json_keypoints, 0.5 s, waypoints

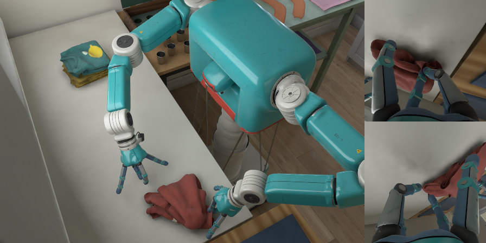R 503 143 834, -3 53 -85, -5 85 53, 23, tips 0 -19 123, 91 0 113, 0 18 124, -87 0 116. L 364 345 824, 33 -29 -90, -66 61 -44, 0, tips 0 2 123, 75 0 122, 0 -5 127, -82 0 119. Base. Camera 661 646 1799, -32 -52 -79, -86 51 1
{"right": {"points": [506.3, 79.7, 936.0, 503.7, 124.9, 822.8, 501.3, 161.1, 845.4], "thumb": [0.0, -18.6, 123.0], "index": [90.6, 0.0, 113.4], "middle": [0.0, 17.6, 124.0], "ring": [-87.0, 0.0, 116.1]}, "left": {"points": [324.5, 380.0, 932.1, 357.1, 351.0, 819.9, 370.3, 338.7, 828.6], "thumb": [0.0, 2.5, 123.3], "index": [75.4, 0.0, 121.8], "middle": [0.0, -5.3, 127.4], "ring": [-82.3, 0.0, 119.3]}, "base": [0.0, 0.0, 0.000]}

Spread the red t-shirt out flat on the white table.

{"right": {"points": [510.7, 80.2, 923.4, 505.2, 125.4, 807.6, 498.6, 178.0, 847.4], "thumb": [0.0, -30.2, 122.9], "index": [94.3, 0.0, 110.2], "middle": [0.0, 30.2, 124.0], "ring": [-92.0, 0.0, 112.1]}, "left": {"points": [324.7, 379.5, 931.3, 357.3, 350.5, 819.1, 370.5, 338.3, 827.8], "thumb": [0.0, -21.6, 104.4], "index": [76.5, 0.0, 121.6], "middle": [0.0, 39.3, 91.6], "ring": [-85.6, 0.0, 116.8]}, "base": [0.0, 0.0, 0.001]}
